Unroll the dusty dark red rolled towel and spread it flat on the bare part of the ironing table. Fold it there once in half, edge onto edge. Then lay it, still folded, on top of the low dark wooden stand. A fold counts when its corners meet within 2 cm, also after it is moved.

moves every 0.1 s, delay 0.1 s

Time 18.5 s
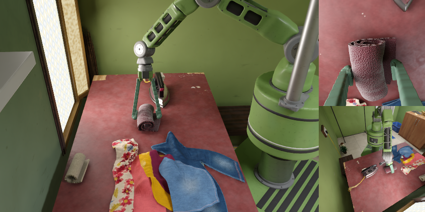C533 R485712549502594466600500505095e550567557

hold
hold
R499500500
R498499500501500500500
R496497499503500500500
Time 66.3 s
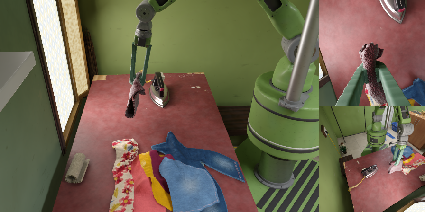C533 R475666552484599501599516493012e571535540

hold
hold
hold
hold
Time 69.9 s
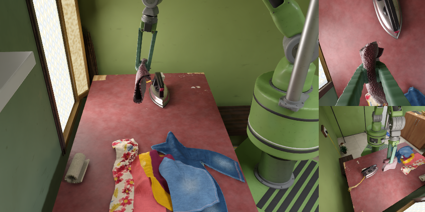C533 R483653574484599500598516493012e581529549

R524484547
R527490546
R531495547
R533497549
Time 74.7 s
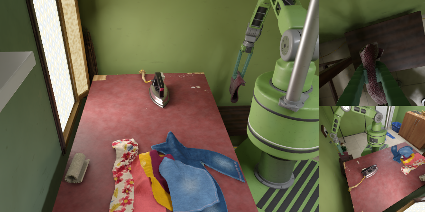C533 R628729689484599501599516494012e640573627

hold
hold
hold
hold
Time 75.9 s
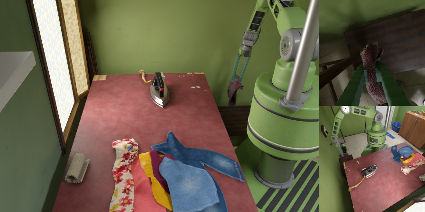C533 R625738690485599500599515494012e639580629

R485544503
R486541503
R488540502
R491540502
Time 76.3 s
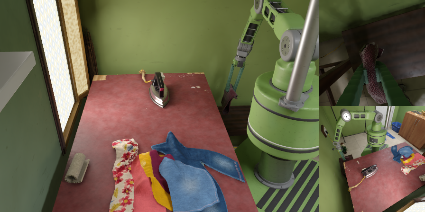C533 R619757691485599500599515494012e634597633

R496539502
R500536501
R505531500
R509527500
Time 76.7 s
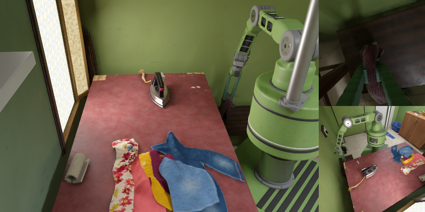C533 R616774691485599500599515494012e633614634

R514524499
R519522499
R522519499
R523516498501501499500
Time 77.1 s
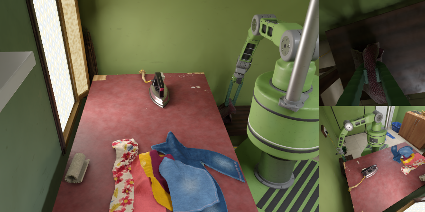C533 R624786691484599500599516494012e639627633

R523513498500500497500
R522511499500500495500
R521509499500500494500
R520508499500500492500
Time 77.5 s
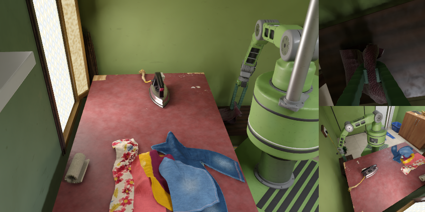C533 R633792690488599501599512493012e642632633

R518506499500500492500
R515505499499500493500
R512504499499500495500
R508503499500500497500
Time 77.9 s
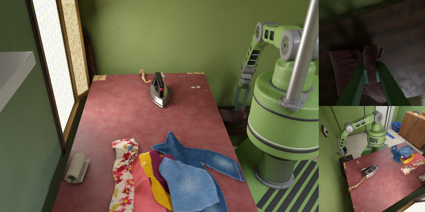C533 R641794690497600500600503493012e642634632

R503501499500500498500
R501500500500500498500
R500500500
hold
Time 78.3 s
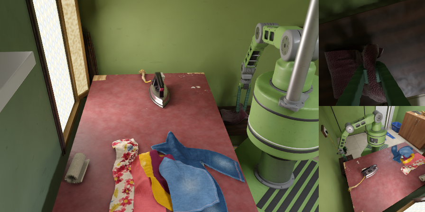C533 R642795690500600500600500494012e642635632

hold
R502500500500500500540
R504500500500500500540
R505500500500500500540
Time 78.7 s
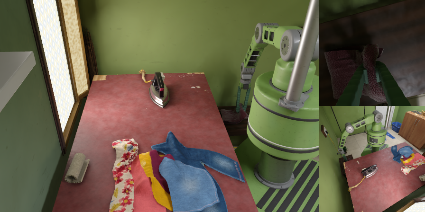C533 R643795690500600500600500493012e642635632

R505500499500500499540
R506500499500500499540
R507500500500500500537
R506500500
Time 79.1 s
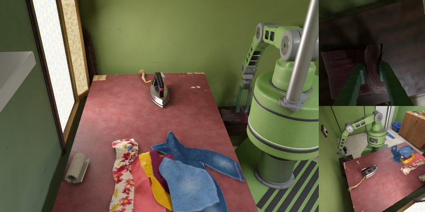C533 R645795689500600500600500493040e644634632

R505499499500500500540
R502494500500500500537
R500487500
R498476500
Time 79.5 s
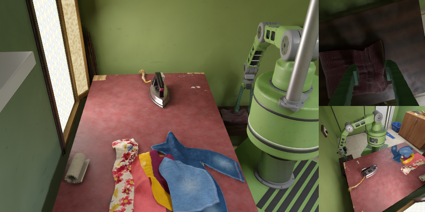C533 R647793689500600500600500493076e645631633

R496467500
R496463501
R497465500
R497473500
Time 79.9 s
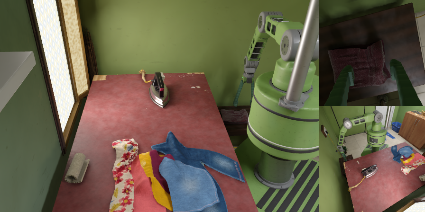C533 R645779689500600501600500493090e644615634

R498482500
R499492500
hold
R500500500
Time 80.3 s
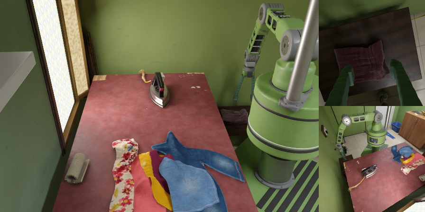C533 R645772689500600500600500493090e643610634

hold
R501500500
R503501500500500501500
R506501500501500502500
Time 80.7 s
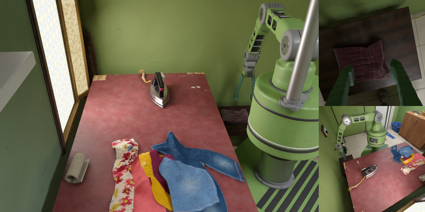C533 R645772689499600500600501494090e644610634

R512502500501500505500
R517504499501500507500
R522506499502500509500
R524506499502500511500
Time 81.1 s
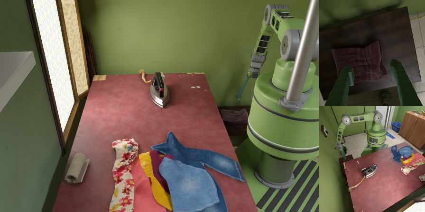C533 R652774689490599502599510494090e654612634

R526506499502499511500
R526505500503499511500
R523505499503500510500
R520504500502500508500
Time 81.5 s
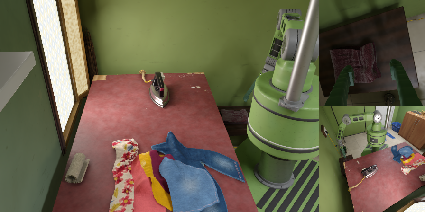C533 R663776689474596505596527495090e669618630

R513503499501500505500
R508502500501500503500
R504501499501500502500
hold
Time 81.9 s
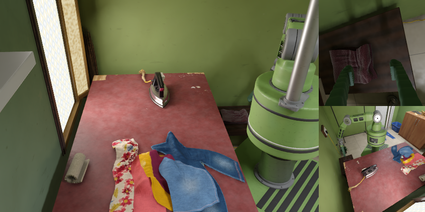C533 R667777689468594506594532495090e674622628

hold
hold
R497503499500500498500
R494506497499499496460
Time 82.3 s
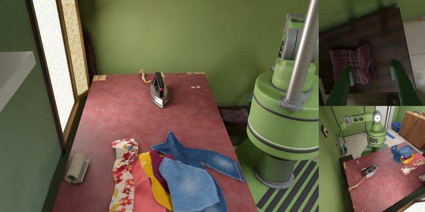C533 R667778689468595507595532496090e674622628

R489512494498499493460
R486517492498499490460
R481520490498498487500
R479521489498498486500
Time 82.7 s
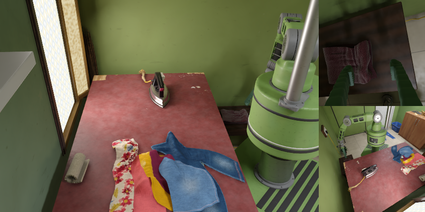C533 R661784685482598503598518497088e664622631

R480522490498498487460
R483522493498498489462
R487520495498499492500
R491519496499499495500
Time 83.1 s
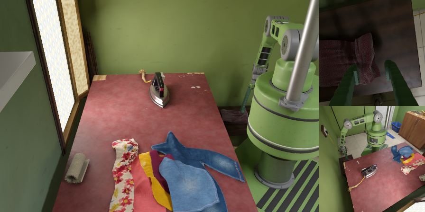C533 R653794682498600500600502499055e650628633

R495518498
R497517499
R498515500
R499513500
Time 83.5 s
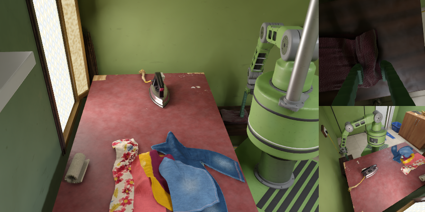C533 R652801681500600499600500500043e648636632

R500509500
R501506500
hold
hold
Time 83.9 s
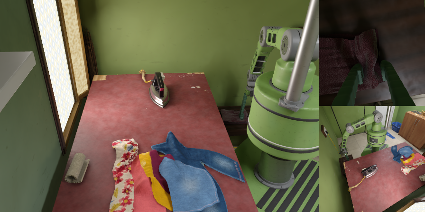C533 R652804681499600500600501500044e648639631

R500501500
R500501500500500499460
R500501500500500499460
R500501500500500499460
hold
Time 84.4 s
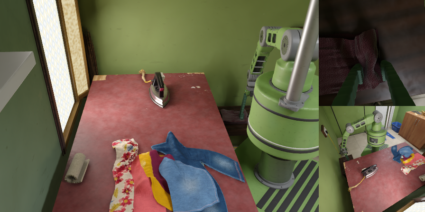C533 R652804681500600500600500500044e648639631

hold
R501501500500500500461
hold
hold
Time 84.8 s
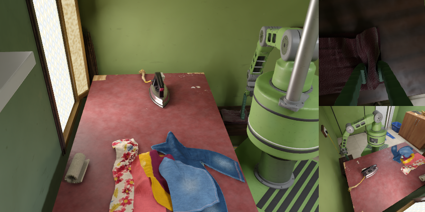C533 R652804681500600500600500500018e648639631

hold
hold
hold
hold
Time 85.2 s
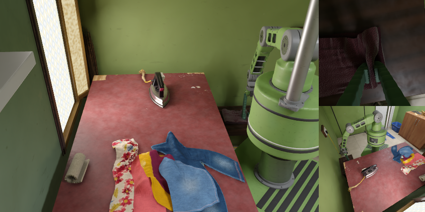C533 R652804681500600500600500500008e648639631

hold
hold
R500498500
R499495500
R499490500
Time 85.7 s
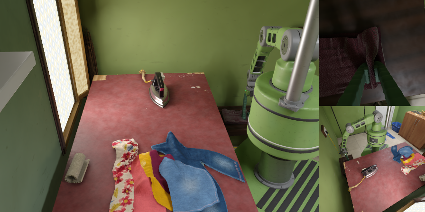C533 R652803681500600500600500500007e648637631

R498485499
R497479499
R497477499
R498479500
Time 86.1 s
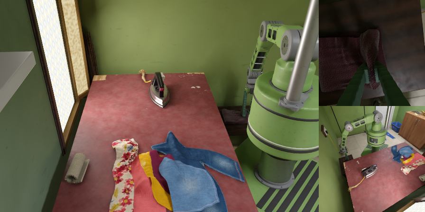C533 R651796681500600501600500500007e647628633

R498483499
R498487499
R499492500
R500496500
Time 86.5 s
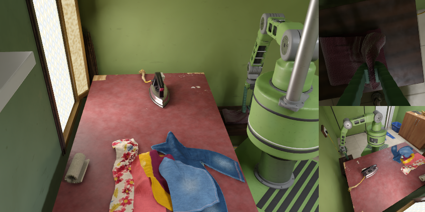C533 R650789681500600500600500500007e647621634

hold
hold
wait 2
R501502500
R502504500
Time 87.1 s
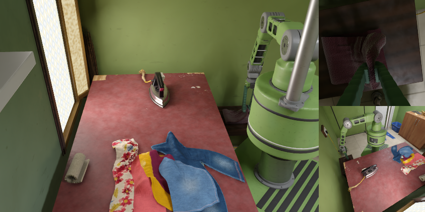C533 R650788681500600500600500500007e647622634

R504507500
R506510500
R506513500
R506515499
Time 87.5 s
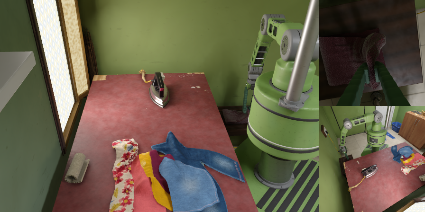C533 R651791681500600499600500500007e648625634

R505514500
R504514500
R503512501
R502511499
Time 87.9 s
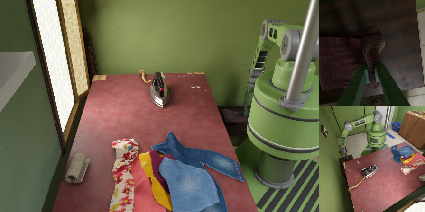C533 R654797681500600499600500500007e649631632

R502508500
R501505500
hold
R500500500
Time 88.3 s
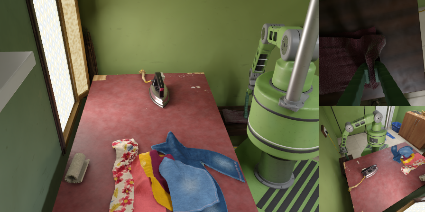C533 R654801680500600500600500500007e650635632

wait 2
R500499502
R499498504
R498497506
R497497508
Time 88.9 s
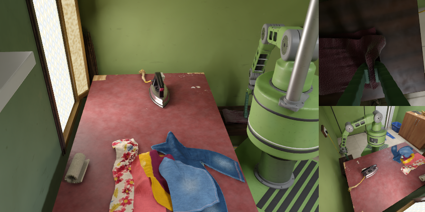C533 R654801681500600500600500500007e649636632

R496498510
R496499510
R496502510
R497505508
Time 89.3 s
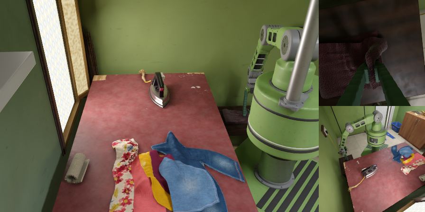C533 R653800685500600499600500500007e648637631

R498507506
R500507503501501500500
R500506501
hold
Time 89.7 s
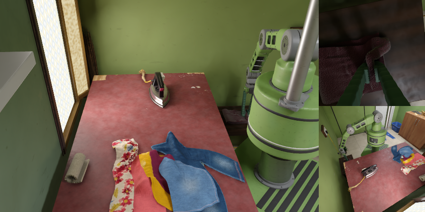C533 R652802688500600500600500500007e648643630

R501502499
R501502498
R501502496500500500500
R502501493
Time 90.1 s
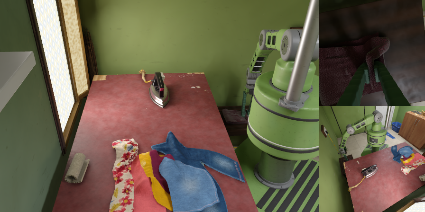C533 R652803687500600500600500500007e648642630

R503501491
R503501490
R503501489
R503501490
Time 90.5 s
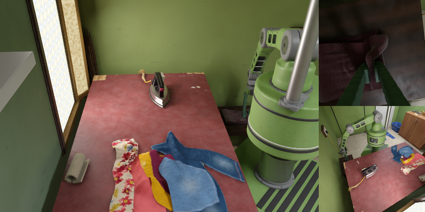C533 R653803684500600501600500500007e649640630

R503500492
R502500494
R501500495
R501501497
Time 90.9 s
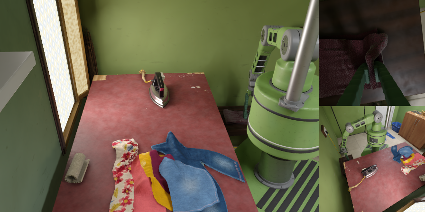C533 R654803681500600500600500500007e650637631

hold
hold
hold
R500499499
R500497499
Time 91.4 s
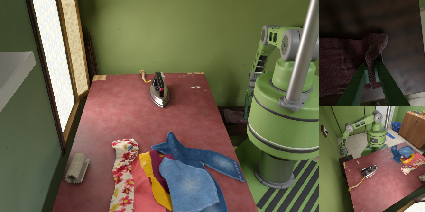C533 R654803680500600500600500500007e650637631

R499494499500499500500
R499493499500498500500
R499493498500496500500
R499495496499493500500
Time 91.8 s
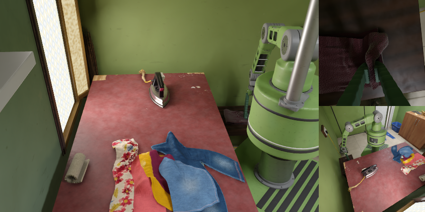C533 R654801680500600501600500502007e650633632

R500498496499491500500
R500500496500490500500
R501502496500492500500
R501503497500494500500
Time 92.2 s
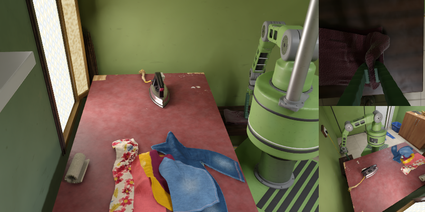C533 R654800677500600500599500514007e650632632

R501503499500496500500
R501502500
hold
R500501500
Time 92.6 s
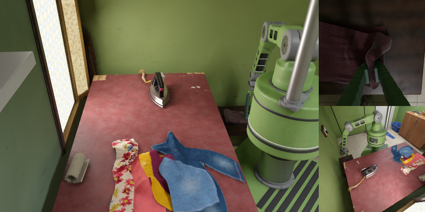C533 R654801677500600500598500518007e650633632

hold
hold
R502500500500499500540
R504500500500499500540
R505500501500500500540
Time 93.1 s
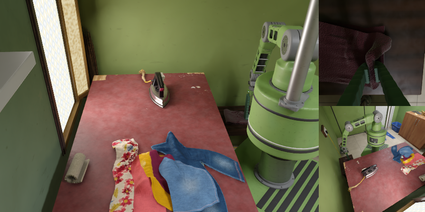C533 R655801677500600500598500519007e651633632

R505500501500500500540
R505500501500499500539
R505500501
R503497500
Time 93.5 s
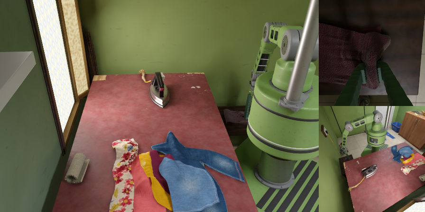C533 R657801678500600500598500519029e652634632

R501492500
R501486500
R503481501500500500536
R505478502500501501500
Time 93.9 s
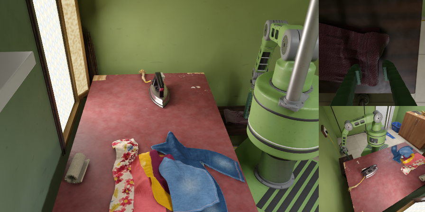C533 R658797678500600500598500519055e653627633

R506477504500502503500
R509480506500504506500
R511482507500505508500
R514482510500506510500
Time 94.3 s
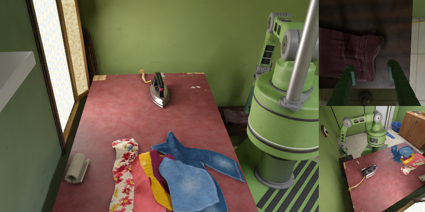C533 R661788680494600501599506515088e660620632

R515482512500507512500
R516483512501507512500
R514484511501506511500
R510487508501504508500
